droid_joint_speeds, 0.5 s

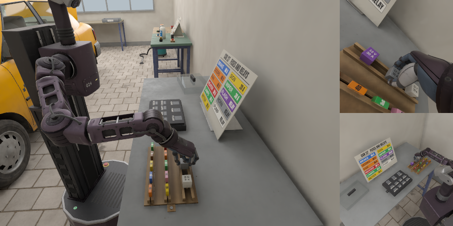R joints 65 49 -62 75 69 -57 4, 620 -275 41, 0 0 -100, 96 29 0, 26, tips 13 18 105, 20 57 106, 5 57 105, -8 33 56, -18 33 50. Torso joints 619. Base. Camera 698 -755 526, -22 83 -51, 97 24 -2

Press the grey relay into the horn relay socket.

[0.03, 0.01, 0.01, 0.02, 0.01, -0.04, 0.01, 0.89, 0.002, 0.032, -0.008, -0.001, -0.005, -0.002, -0.002, -0.018, -0.004, 0.000, 0.000, -0.008, 0.001, 0.000, -0.008, 0.000, 0.000, 0.000, 0.000]
